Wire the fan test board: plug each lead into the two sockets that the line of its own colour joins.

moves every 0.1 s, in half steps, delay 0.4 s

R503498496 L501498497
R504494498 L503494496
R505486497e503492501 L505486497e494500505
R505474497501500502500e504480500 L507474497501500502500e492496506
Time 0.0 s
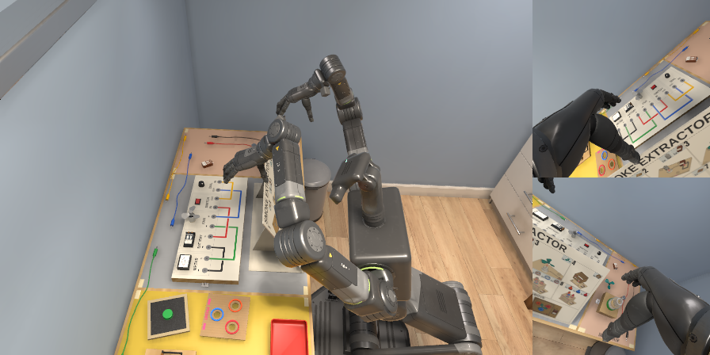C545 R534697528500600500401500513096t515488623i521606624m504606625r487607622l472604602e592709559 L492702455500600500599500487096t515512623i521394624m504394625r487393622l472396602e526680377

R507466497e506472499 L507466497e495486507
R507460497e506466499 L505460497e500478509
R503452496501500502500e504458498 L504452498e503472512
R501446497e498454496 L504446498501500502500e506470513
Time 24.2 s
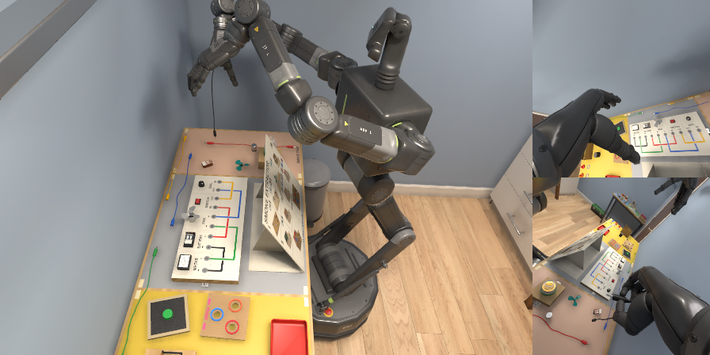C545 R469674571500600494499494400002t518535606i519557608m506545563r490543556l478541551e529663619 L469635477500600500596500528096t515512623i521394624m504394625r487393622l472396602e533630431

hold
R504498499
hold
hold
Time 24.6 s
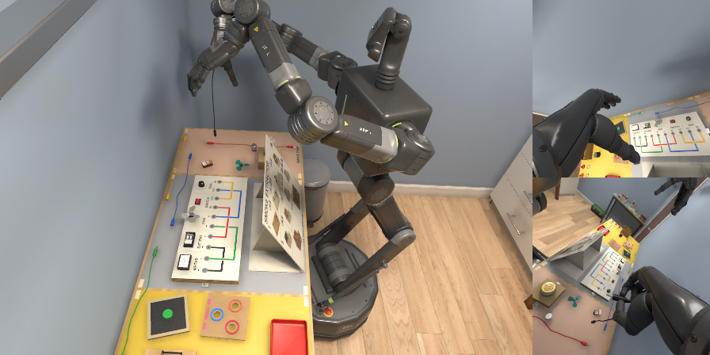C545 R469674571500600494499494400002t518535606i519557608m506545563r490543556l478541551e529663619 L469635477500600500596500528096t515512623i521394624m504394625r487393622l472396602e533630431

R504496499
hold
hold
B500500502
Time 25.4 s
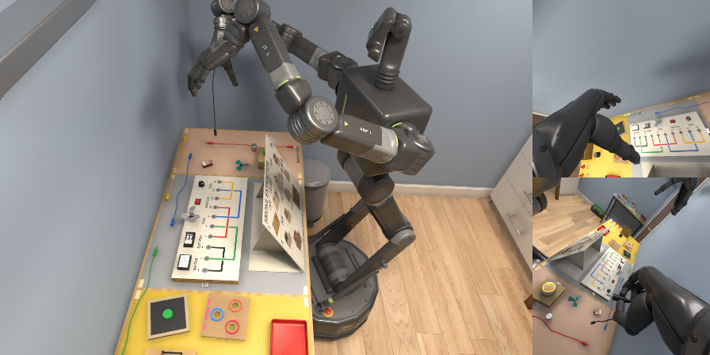C545 R469674571500600494499494400002t518535606i519557608m506545563r490543556l478541551e529663619 L469635477500600500596500529096t515512623i521394624m504394625r487393622l472396602e533630431

B513501563
B514501568
B514501568
B513501564
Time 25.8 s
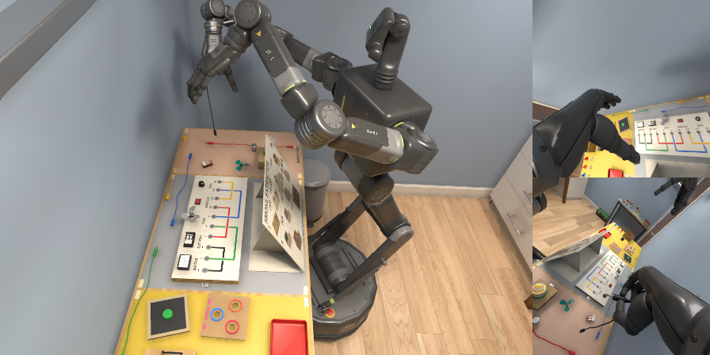C545 R458674556501600494511494401002t518535606i519557608m506545563r490543556l478541551e513663609 L470635462500600499592500539096t515512623i521394624m504394625r487393622l472396602e538630423

B511501557
R506496502 B509501547
B506501532
B504501517
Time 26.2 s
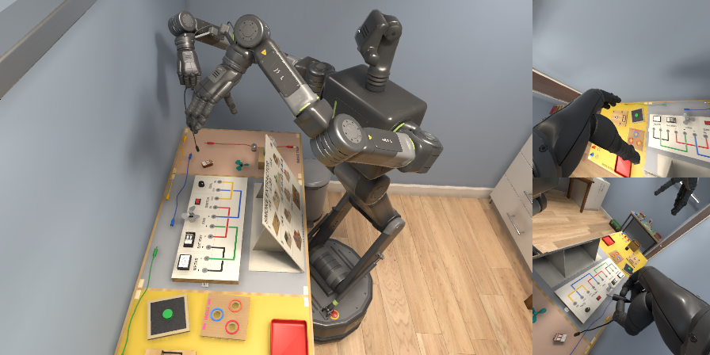C545 R443674524502600494531494405002t518535606i519557608m506545563r490543556l478541551e486663588 L473635434500600500582500557096t515512623i521394624m504394625r487393622l472396602e549630411

hold
hold
hold
hold
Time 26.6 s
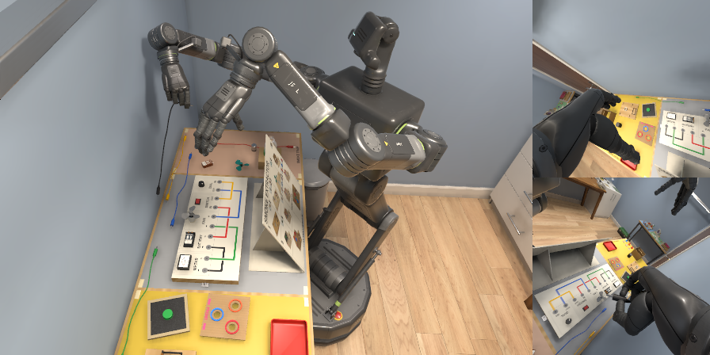C545 R439674506503600495541494409002t518535606i519557608m506545563r490543556l478541551e474663575 L478635420500600500575500566096t515512623i521394624m504394625r487393622l472396602e556630406

hold
hold
hold
hold
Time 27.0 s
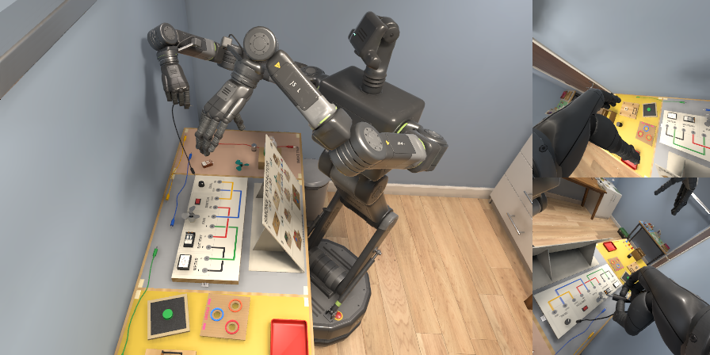C545 R439674507503600494540494409002t518535606i519557608m506545563r490543556l478541551e474663575 L478635421500600500576500566096t515512623i521394624m504394625r487393622l472396602e556630406

hold
hold
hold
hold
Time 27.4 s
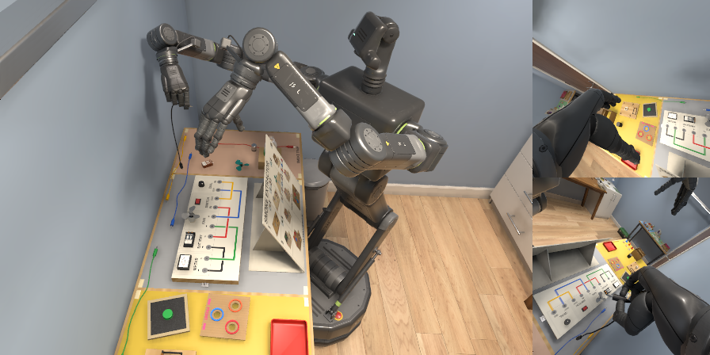C545 R439674507503600495541494409002t518535606i519557608m506545563r490543556l478541551e474663575 L478635421500600500575500566096t515512623i521394624m504394625r487393622l472396602e556630406

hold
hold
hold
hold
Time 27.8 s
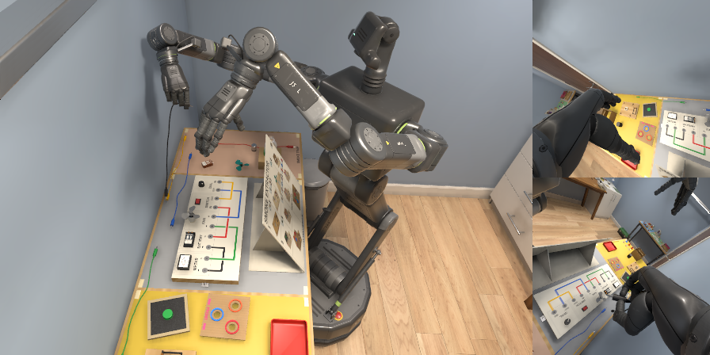C545 R439674507503600495541494409001t518535606i519557608m506545563r490543556l478541551e474663575 L478635421500600500575500566096t515512623i521394624m504394625r487393622l472396602e556630406

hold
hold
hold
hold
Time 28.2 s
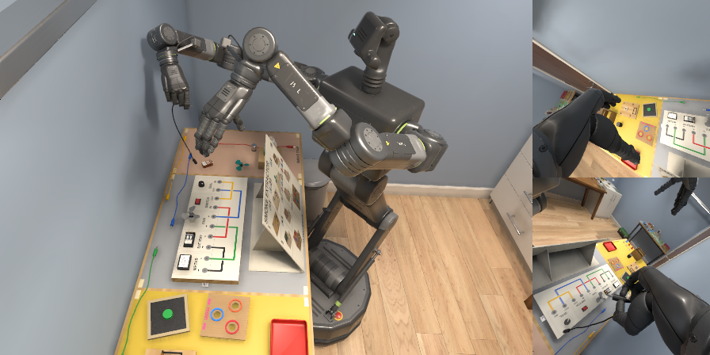C545 R439674507503600495541494409002t518535606i519557608m506545563r490543556l478541551e474663575 L478635421500600500575500566096t515512623i521394624m504394625r487393622l472396602e556630406

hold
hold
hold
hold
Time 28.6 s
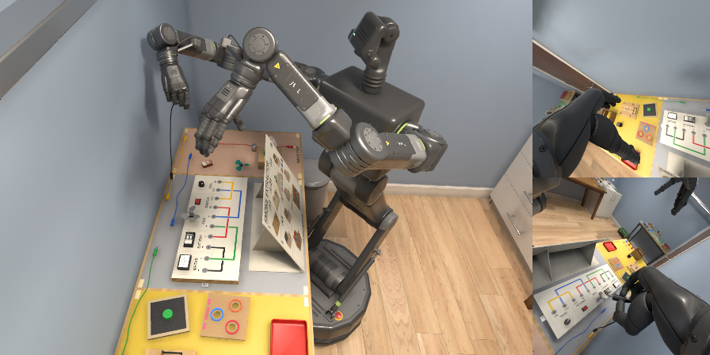C545 R439674507503600495541494409001t518535606i519557608m506545563r490543556l478541551e474663575 L478635421500600500575500566096t515512623i521394624m504394625r487393622l472396602e556630406

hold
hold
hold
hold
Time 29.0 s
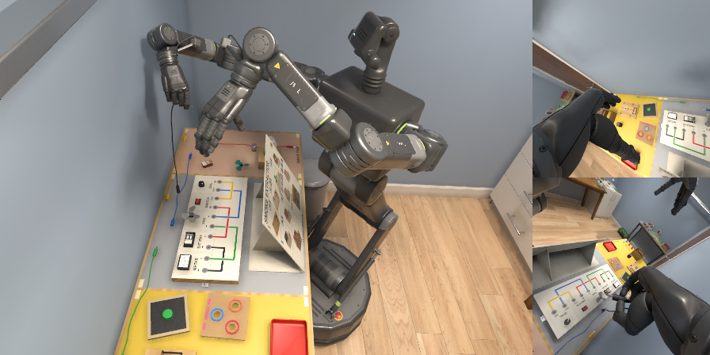C545 R439674507503600495541494409001t518535606i519557608m506545563r490543556l478541551e474663575 L478635421500600500575500566096t515512623i521394624m504394625r487393622l472396602e556630406

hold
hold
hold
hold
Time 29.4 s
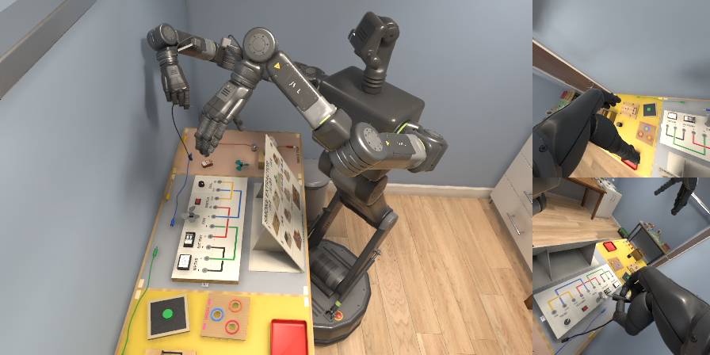C545 R439674507503600495541494409001t518535606i519557608m506545563r490543556l478541551e474663575 L478635421500600500575500566096t515512623i521394624m504394625r487393622l472396602e556630406

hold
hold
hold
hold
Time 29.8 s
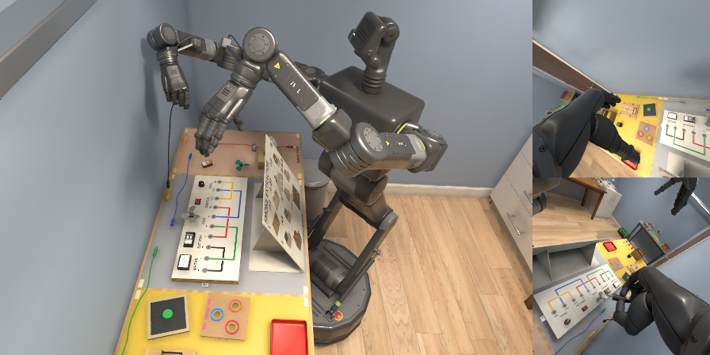C545 R439674507503600495541494409001t518535606i519557608m506545563r490543556l478541551e474663575 L478635421500600500575500566096t515512623i521394624m504394625r487393622l472396602e556630406

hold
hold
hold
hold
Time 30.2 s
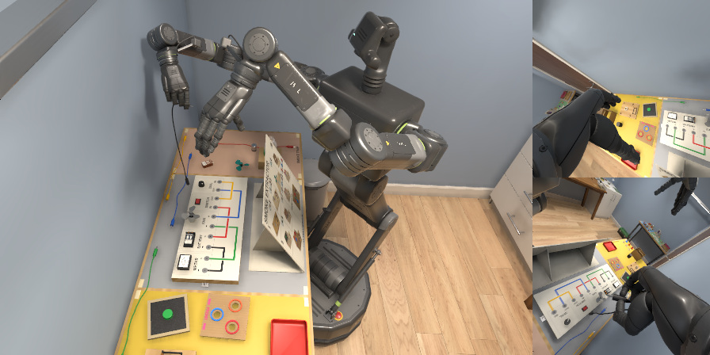C545 R439674507503600495541494409001t518535606i519557608m506545563r490543556l478541551e474663575 L478635421500600500575500566096t515512623i521394624m504394625r487393622l472396602e556630406

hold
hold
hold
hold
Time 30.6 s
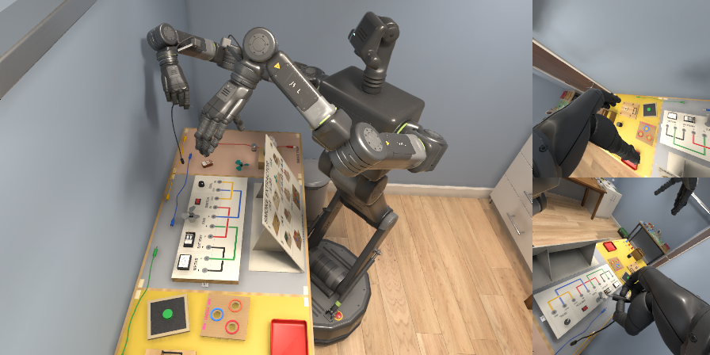C545 R439674507503600495541494409001t518535606i519557608m506545563r490543556l478541551e474663575 L478635421500600500575500566096t515512623i521394624m504394625r487393622l472396602e556630406

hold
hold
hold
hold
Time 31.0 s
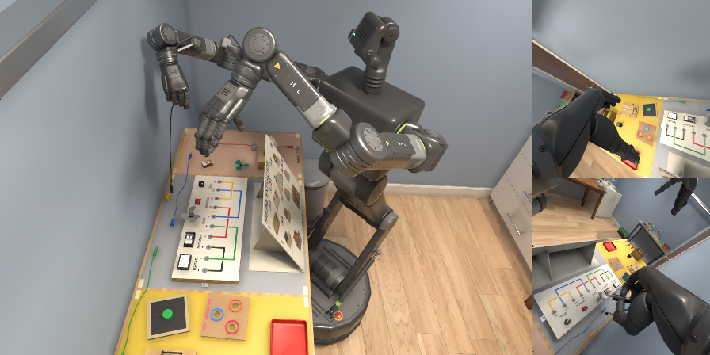C545 R439674507503600495541494409001t518535606i519557608m506545563r490543556l478541551e474663575 L478635421500600500575500566096t515512623i521394624m504394625r487393622l472396602e556630406

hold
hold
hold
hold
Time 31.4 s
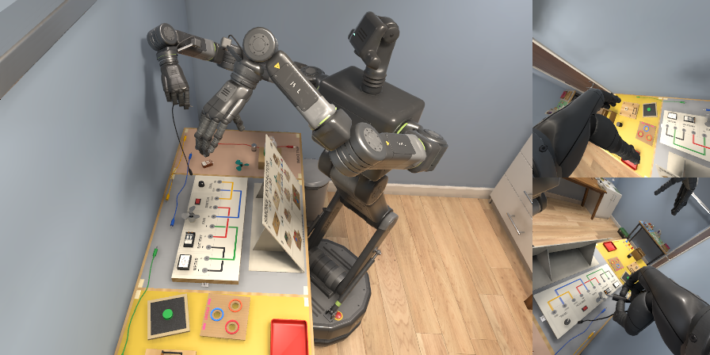C545 R439674507503600495541494409001t518535606i519557608m506545563r490543556l478541551e474663575 L478635421500600500575500566096t515512623i521394624m504394625r487393622l472396602e556630406

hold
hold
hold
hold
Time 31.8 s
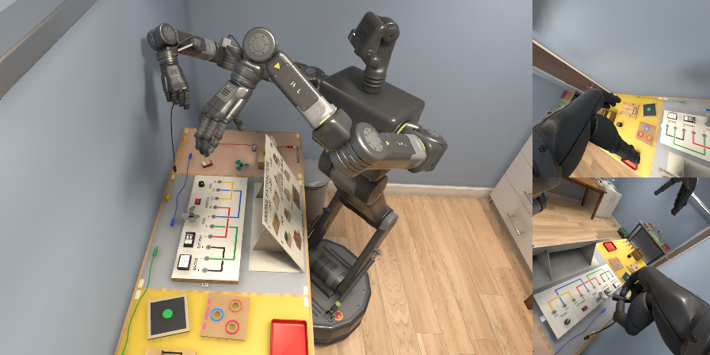C545 R439674507503600495541494409001t518535606i519557608m506545563r490543556l478541551e474663575 L478635421500600500575500566096t515512623i521394624m504394625r487393622l472396602e556630406

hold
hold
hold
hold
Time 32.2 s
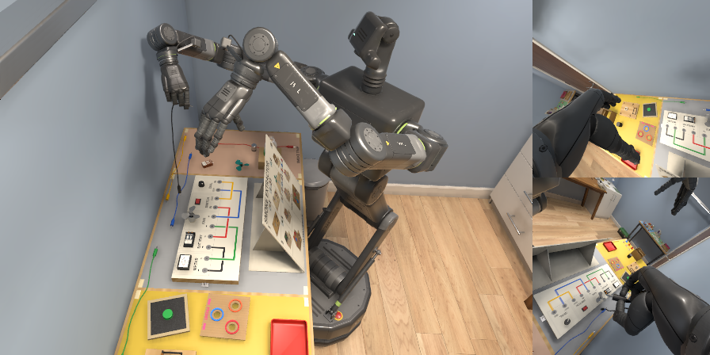C545 R439674507503600495541494409001t518535606i519557608m506545563r490543556l478541551e474663575 L478635421500600500575500566096t515512623i521394624m504394625r487393622l472396602e556630406

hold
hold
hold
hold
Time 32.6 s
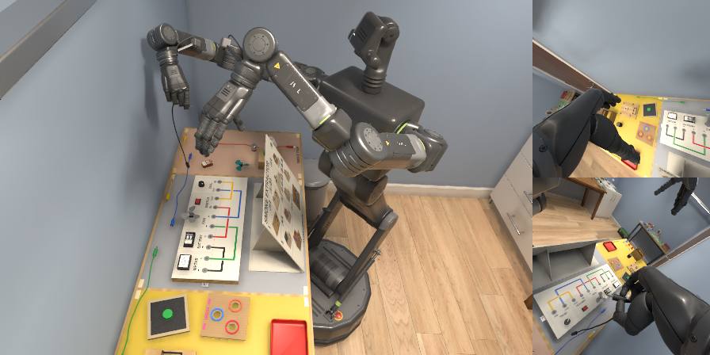C545 R439674507503600495541494409001t518535606i519557608m506545563r490543556l478541551e474663575 L478635421500600500575500566096t515512623i521394624m504394625r487393622l472396602e556630406

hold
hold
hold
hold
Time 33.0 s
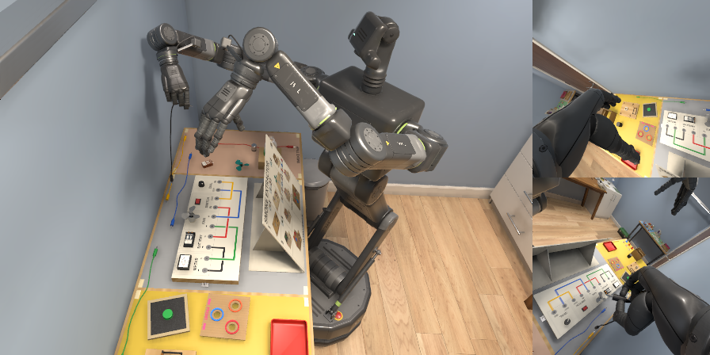C545 R439674507503600495541494409001t518535606i519557608m506545563r490543556l478541551e474663575 L478635421500600500575500566096t515512623i521394624m504394625r487393622l472396602e556630406

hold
Rt502507497
hold
hold
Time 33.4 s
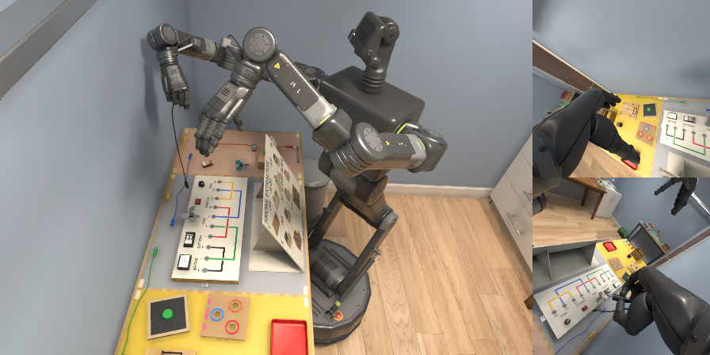C545 R439674507503600495541494409001t518535606i519557608m506545563r490543556l478541551e474663575 L478635421500600500575500566096t515512623i521394624m504394625r487393622l472396602e556630406

hold
hold
hold
hold
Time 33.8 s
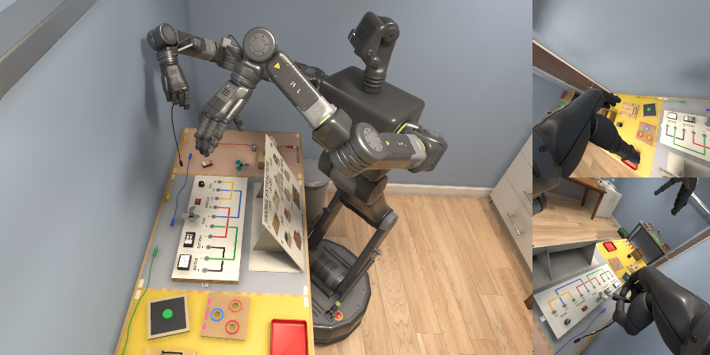C545 R439674507503600495541494409002t518535606i519557608m506545563r490543556l478541551e474663575 L478635421500600500575500566096t515512623i521394624m504394625r487393622l472396602e556630406

hold
hold
hold
hold
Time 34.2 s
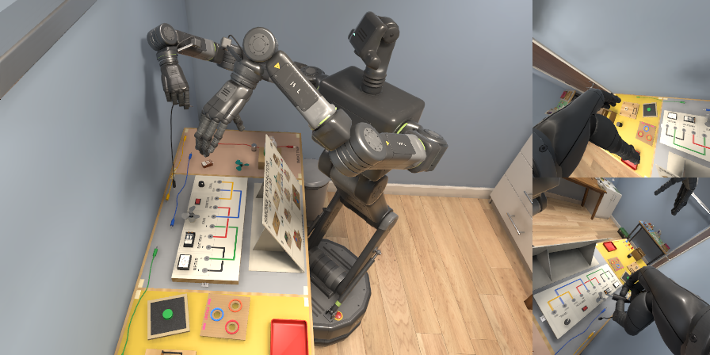C545 R439674507503600495541494409002t518535606i519557608m506545563r490543556l478541551e474663575 L478635421500600500575500566096t515512623i521394624m504394625r487393622l472396602e556630406

hold
hold
R521494493
R538490487
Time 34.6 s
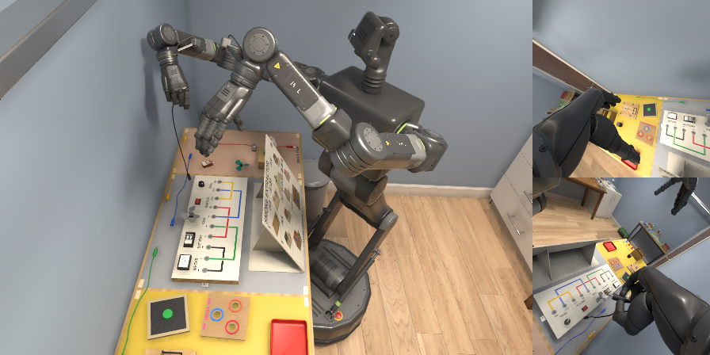C545 R439674507503600495541494409002t518535606i519557608m506545563r490543556l478541551e474663575 L478635421500600500575500566096t515512623i521394624m504394625r487393622l472396602e556630406

R555488482
R570486478
R583488472500504500500
R594490467500508500500
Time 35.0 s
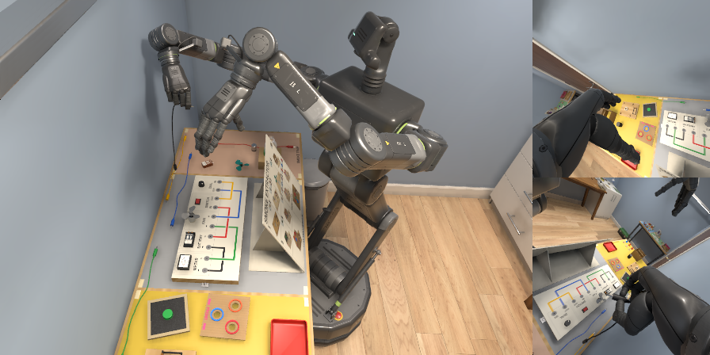C545 R442674505503600495541494409002t518535606i519557608m506545563r490543556l478541551e475663576 L478635421500600500575500566096t515512623i521394624m504394625r487393622l472396602e556630406

R598496464500512500500
R594506463498516500500
R583524459498520498500
R567542457498524498500
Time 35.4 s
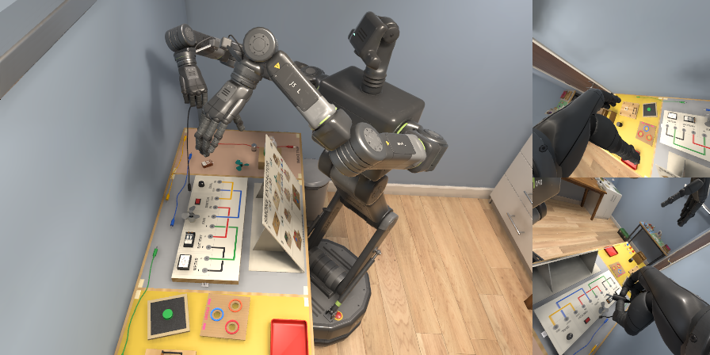C545 R459672500502600495538495408002t518535606i519557608m506545563r490543556l478541551e478663580 L478635421500600500575500566096t515512623i521394624m504394625r487393622l472396602e556630406

R543562456500526500500
R519574454500528500500
R497572453498528502500
R483570449497528504500
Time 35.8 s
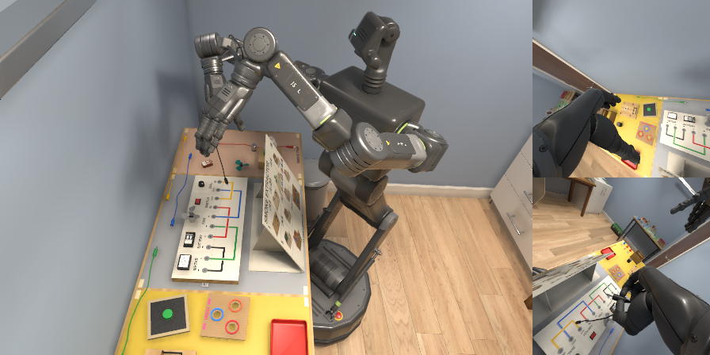C545 R476677491501600494524494403002t518535606i519557608m506545563r490543556l478541551e481663584 L479635421500600500575500566096t515512623i521394624m504394625r487393622l472396602e555630406

R474564444499526508500
R469558437500524512500e468516455
R464552430500524514500
R460546426500524514500
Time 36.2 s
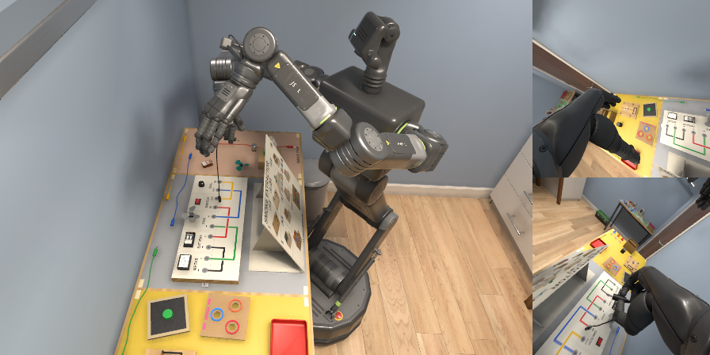C545 R476693481499600494504494400002t518535606i519557608m506545563r490543556l478541551e479666582 L478635421500600500575500566096t515512623i521394624m504394625r487393622l472396602e555630406

R460544424502522516500
R461540422504520517500
R461540420504518517500
R461540420503518519500
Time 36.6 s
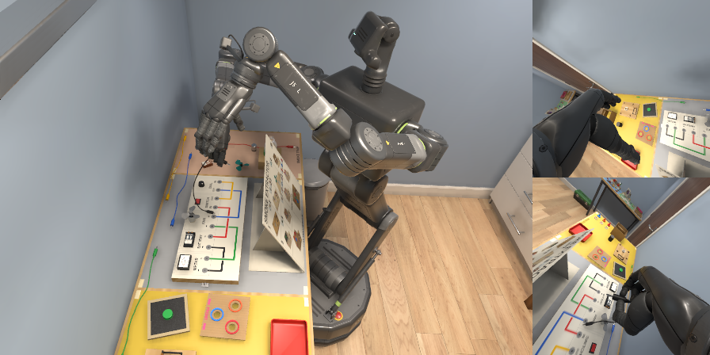C545 R468705467490599495487494401002t518535606i519557608m506545563r490543556l478541551e472670570 L478635421500600500575500566096t515512623i521394624m504394625r487393622l472396602e555630406

R461540418503516519500e483524407
R462542416505516519500
R465542418505514519500
R469550419505512519500
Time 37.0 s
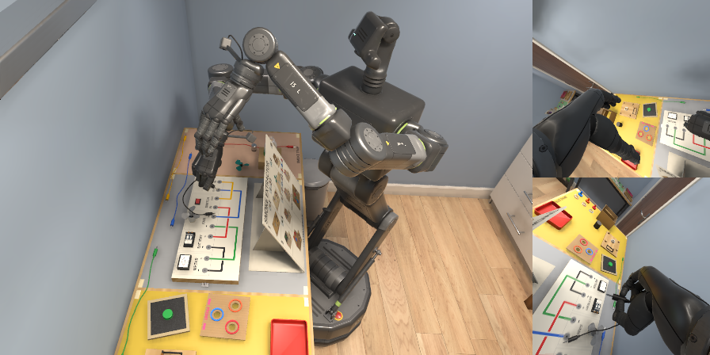C545 R460714450479598499474494404002t518535606i519557608m506545563r490543556l478541551e465677551 L478635421500600500575500566096t515512623i521394624m504394625r487393622l472396602e555630406

R475556422507508519500
R483566425507504519500
R495576435507502519500
R507584451505500519500e523536437
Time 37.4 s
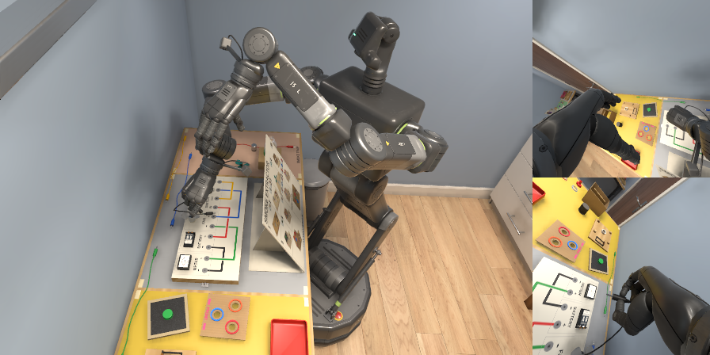C545 R452724432468594505466494406002t518535606i519557608m506545563r490543556l478541551e464683531 L478635421500600500575500566096t515512623i521394624m504394625r487393622l472396602e555630406

R519588468506500517500 L504498501
R523584483506502515500
R521574493505502511500
R516560498503500508500
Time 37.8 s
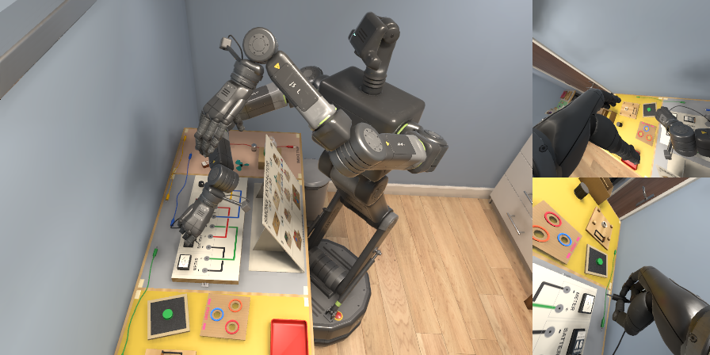C545 R450740419456589511465494407002t518535606i519557608m506545563r490543556l478541551e468690514 L478635421500600500575500566096t515512623i521394624m504394625r487393622l472396602e555630406

R510548499501500506500
R508538501501500504500
R504518501
R502504500500500502500
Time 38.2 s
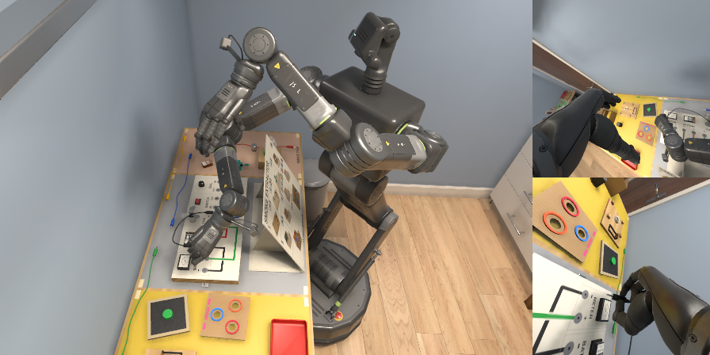C545 R453756416449585514465494407002t518535606i519557608m506545563r490543556l478541551e474699509 L478635421500600500575500566096t515512623i521394624m504394625r487393622l472396602e555630406

R502498500
hold
hold
hold
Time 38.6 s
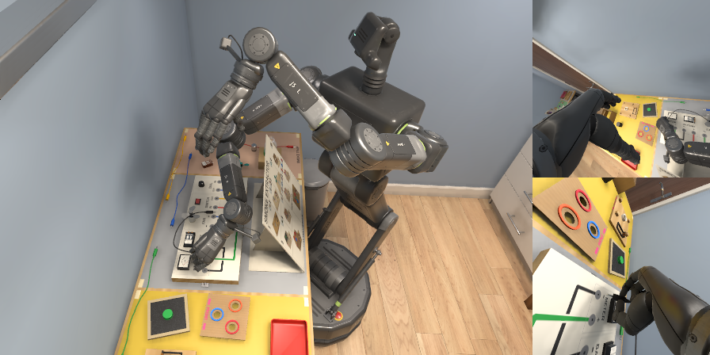C545 R454761416447584514465494407002t518535606i519557608m506545563r490543556l478541551e475702508 L478635421500600500575500566096t515512623i521394624m504394625r487393622l472396602e555630406

R498508500
R494518501
R496516501
R500504500
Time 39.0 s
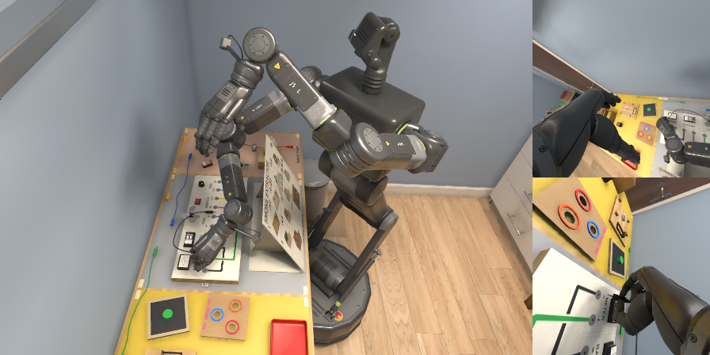C545 R454762416447584514465494407002t518535606i519557608m506545563r490543556l478541551e475702508 L478635421500600500575500566096t515512623i521394624m504394625r487393622l472396602e555630406

hold
hold
hold
R502502500t500507497i501492495
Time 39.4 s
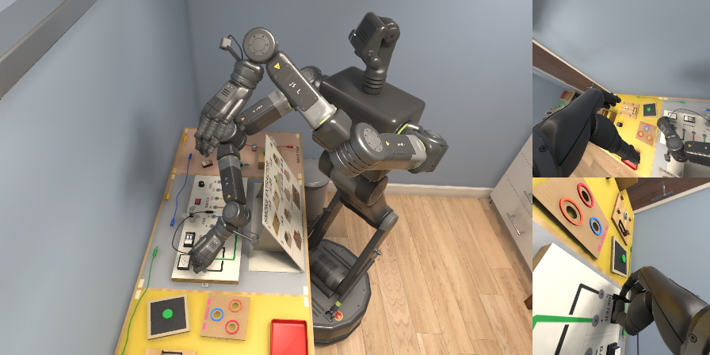C545 R453765416447584514465494407002t518535606i519557608m506545563r490543556l478541551e476703508 L478635421500600500575500566096t515512623i521394624m504394625r487393622l472396602e555630406

R502508500
R504510501
R504508501e501498494
R506506501
R508502499
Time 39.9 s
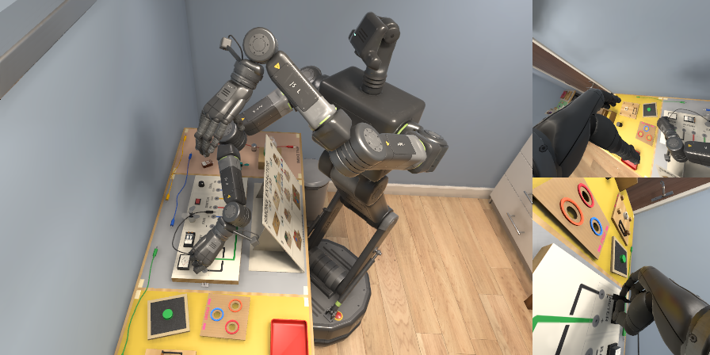C545 R453765416447584514465494407001t518535606i518557608m506545563r490543556l478541551e477704508 L478635421500600500575500566096t515512623i521394624m504394625r487393622l472396602e555630406

R512500500
R512500500
R514500498503500508500
R517498496506500515500
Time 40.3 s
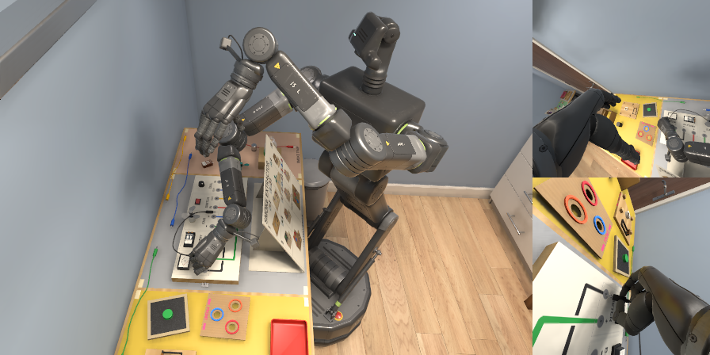C545 R453767416447584514465494407001t518535606i518557608m506545563r490543556l478541551e477704507 L478635421500600500575500566096t515512623i521394624m504394625r487393622l472396602e555630406

R519500495507502519500
R517498496507502519500
R512500498506500511500
R506502499
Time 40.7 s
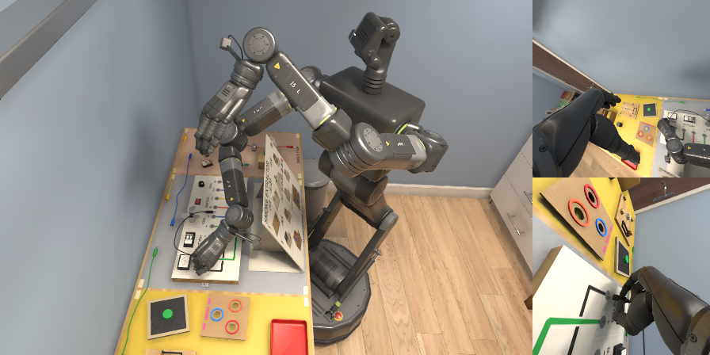C545 R455767416444581515465493407002t518535606i518557608m506545563r490543556l478541551e478705505 L478635421500600500575500566096t515512623i521394624m504394625r487393622l472396602e555630406

R502504500t501509496i502491495
R502506502
hold
hold
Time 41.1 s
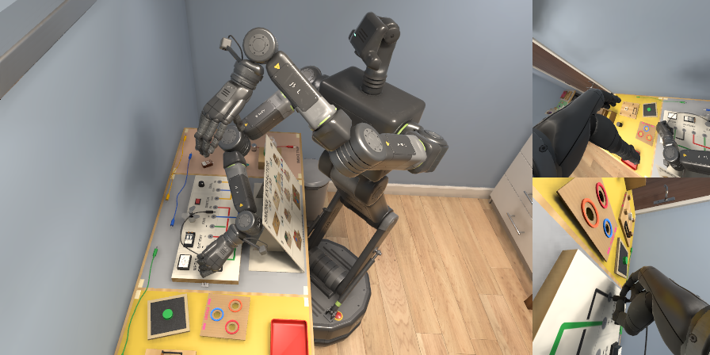C545 R457767415436575519465494407002t518535606i518557608m506545563r490543556l478541551e480706502 L478635420500600500575500566096t515512623i521394624m504394625r487393622l472396602e555630406

hold
hold
hold
R502506502t502514492i503485491m500500501r500499501l501500501
